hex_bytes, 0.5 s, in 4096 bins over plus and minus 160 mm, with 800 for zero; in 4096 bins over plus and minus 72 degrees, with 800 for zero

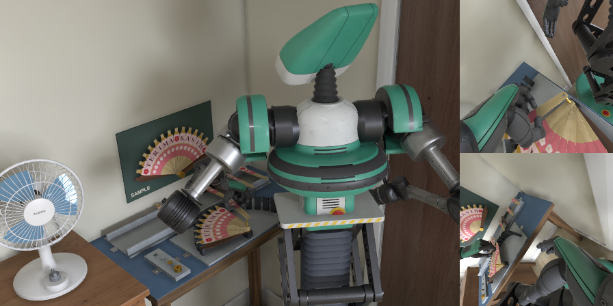R 310 907 1487, -95 23 -20, -5 53 85, 96, tips 15 -12 123, 21 106 124, 4 106 125, -13 107 122, -28 104 102. L -26 943 1557, 0 100 -1, -89 0 -47, 9, tips 18 -29 107, 18 -62 108, 7 -43 69, -10 -41 61, -22 -40 56. Base. Camera 1015, -2 42 91, 100 6 0

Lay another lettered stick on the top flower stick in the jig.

8008008008008008000008008008008008008008008008008008008008008008007FC8268887EE7F2806FFF800800800800800800800800800800800800800800800800800800
